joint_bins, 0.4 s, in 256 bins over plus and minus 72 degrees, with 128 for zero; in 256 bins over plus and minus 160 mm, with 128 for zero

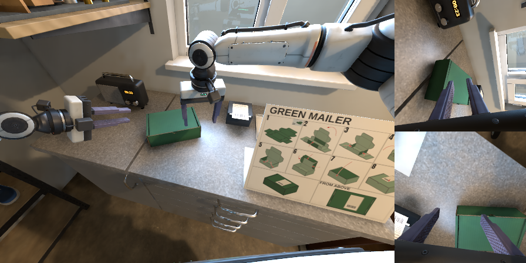R joints 106 17 -104 83 97 -78 62, 537 -50 146, 18 1 -98, -6 100 0, 98. L joints 67 75 -76 108 104 -24 -115, 569 230 165, 64 -61 -47, 34 -32 88, 30. Torso joints 404. Base. Head -5 47. Camera 150 -7 502, 68 -6 -73, -8 -100 0

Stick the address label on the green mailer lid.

128 128 128 128 128 128 128 196 128 128 128 128 128 128 128 60 128 128 128 124 128 128
